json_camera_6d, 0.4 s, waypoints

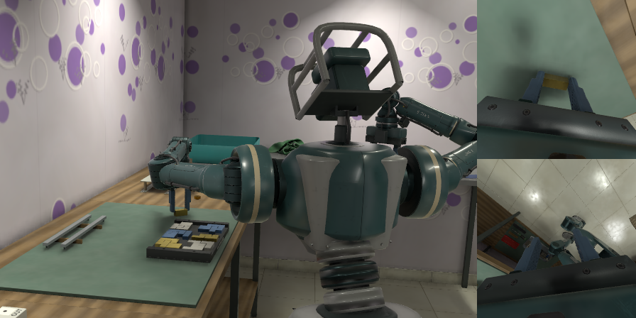R 440 24 1608, -3 99 16, 77 13 -63, 57. L -197 163 1777, -3 99 17, 86 -6 50, 43. Base. Camera 499, 3 -99 -17
{"right": {"position": [0.440, 0.024, 1.608], "rotation": [0.640, -0.104, 0.761, 0.768, 0.127, -0.628], "gripper": 0.057}, "left": {"position": [-0.197, 0.163, 1.777], "rotation": [-0.507, -0.159, 0.847, 0.861, -0.061, 0.504], "gripper": 0.043}, "base": [0.000, 0.000, 0.000]}

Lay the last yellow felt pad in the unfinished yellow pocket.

{"right": {"position": [0.440, 0.024, 1.607], "rotation": [0.640, -0.104, 0.761, 0.768, 0.127, -0.628], "gripper": 0.057}, "left": {"position": [-0.185, 0.136, 1.748], "rotation": [-0.512, -0.164, 0.843, 0.858, -0.054, 0.511], "gripper": 0.038}, "base": [0.000, 0.000, 0.000]}
